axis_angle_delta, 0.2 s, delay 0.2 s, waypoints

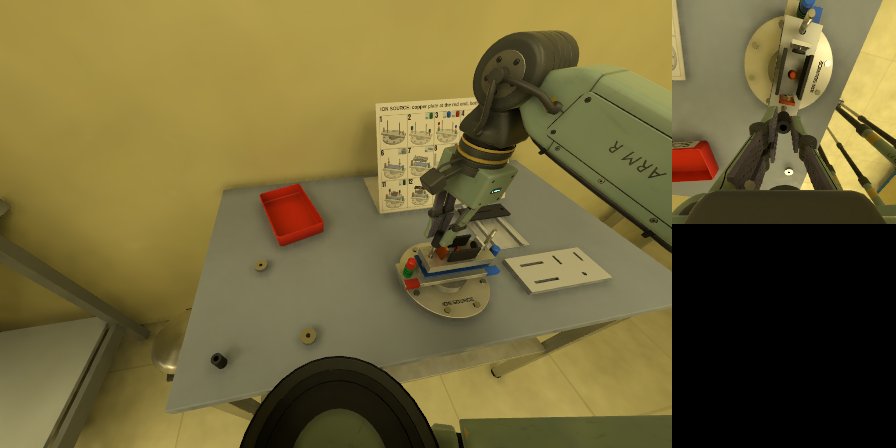R 524 -181 1021, -2 2 -100, -91 -41 1, 16. Base. Head 2 45. Camera 237 3 1328, 70 2 -71, 3 -100 0

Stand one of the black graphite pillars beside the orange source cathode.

position: 0.0 0.0 -0.8; rotation: -0.54 -0.84 -0.05 0.1; gripper: 1.2
base: 0.0 0.0 0.0
